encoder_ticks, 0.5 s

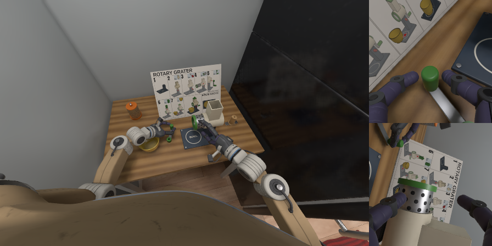R joints -8 12 -24 113 -22 -20 4, 396 -23 193, 69 70 -21, 6 24 97, 67, tips 0 -40 146, 0 44 147. L joints 4 0 7 82 -39 -31 85, 481 154 43, 68 -48 -56, -58 -81 -1, 30, tips 0 23 146, 0 -23 147. Torso joints 600. Base. Camera 86 11 660, 57 9 -81, 15 -99 0
1962,2180,1775,3335,1795,1819,2096,67,0,-40,146,0,44,147,2092,2045,2123,2979,1600,1695,3013,30,0,23,146,0,-23,147,600,0,0,2048

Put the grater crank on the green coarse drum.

2112,2221,1688,3402,1751,1662,1839,56,0,-34,145,0,33,146,2090,2043,2126,2979,1601,1699,3017,0,0,-4,136,0,14,130,600,0,0,2048
